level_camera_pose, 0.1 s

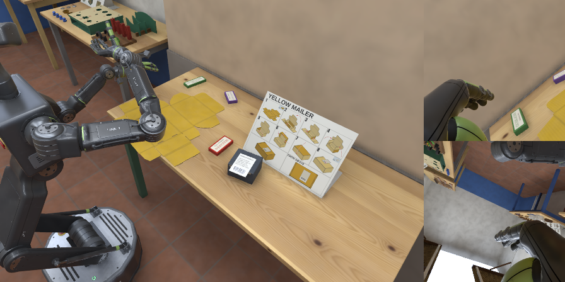R -453 510 1190, -46 -62 64, -59 75 30, 96, tips 15 -12 123, 21 106 124, 4 106 125, -13 107 122, -28 104 102. L -343 847 1394, 54 78 31, -68 63 -38, 96, tips 15 12 123, 21 -106 124, 4 -106 125, -13 -107 122, -28 -104 102. Base. Camera 1808, 0 69 72, 100 0 0
R387628548454438564441575530096t500500500i500500500m500500500r500500500l500500500 L414712599554578531432563462096t500500500i500500500m500500500r500500500l500500500 B500500500

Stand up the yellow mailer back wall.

R410629551505437577410531531096
